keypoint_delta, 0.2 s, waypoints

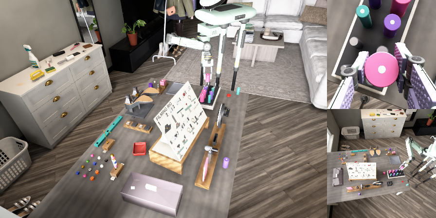R 322 903 1548, -2 89 -46, -100 0 5, 36. Base. Camera 1063, -4 62 78, 100 6 0

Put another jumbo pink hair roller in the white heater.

R498511478490501499510501498 B500500500
